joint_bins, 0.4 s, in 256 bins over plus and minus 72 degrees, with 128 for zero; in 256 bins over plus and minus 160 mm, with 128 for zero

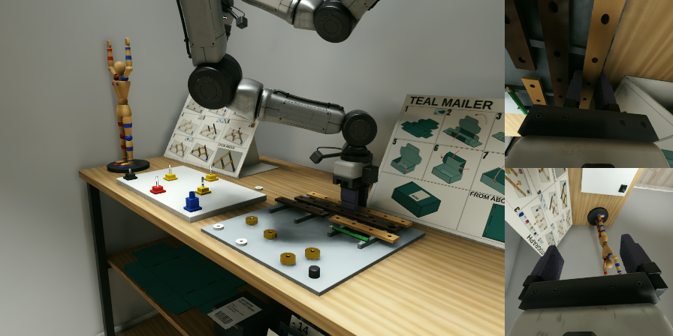R joints 54 -17 -57 73 39 -90 10, 494 237 396, 15 35 -93, -85 53 6, 94. L joints 24 -1 -106 82 24 -77 -40, 133 -109 31, 0 -1 -100, 62 -78 1, 23. Torso joints 542. Camera -702 146 336, 97 -3 -25, -3 -100 -1

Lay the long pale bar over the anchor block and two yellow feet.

128 128 128 128 128 128 128 255 129 129 129 135 129 123 129 0 128
